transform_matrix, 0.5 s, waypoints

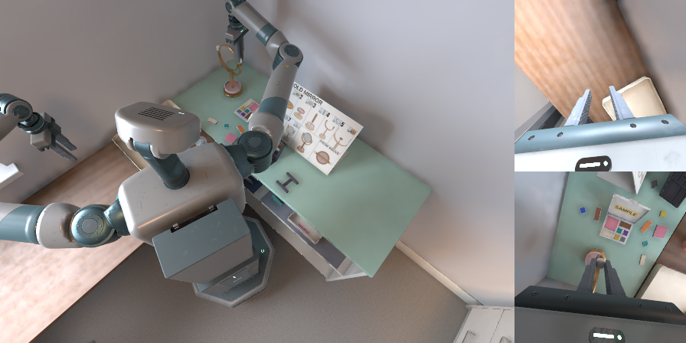R 702 -490 274, 0 0 -100, -49 87 0, 21. L 509 349 293, -1 0 -100, 99 -12 -1, 44. Base. Camera -276 -54 1110, 39 -22 -89, -48 -88 0
right matrix: -0.869 -0.494 0.003 0.702 -0.494 0.869 0.001 -0.490 -0.003 -0.001 -1.000 0.274; gripper: 0.021
left matrix: 0.120 0.993 -0.011 0.509 0.993 -0.120 -0.003 0.349 -0.005 -0.011 -1.000 0.293; gripper: 0.044
base: 0.000 0.000 0.000

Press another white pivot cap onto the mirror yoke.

right matrix: -0.869 -0.494 0.002 0.702 -0.494 0.869 0.000 -0.490 -0.002 -0.001 -1.000 0.261; gripper: 0.009
left matrix: 0.120 0.993 -0.011 0.509 0.993 -0.120 -0.003 0.349 -0.005 -0.011 -1.000 0.292
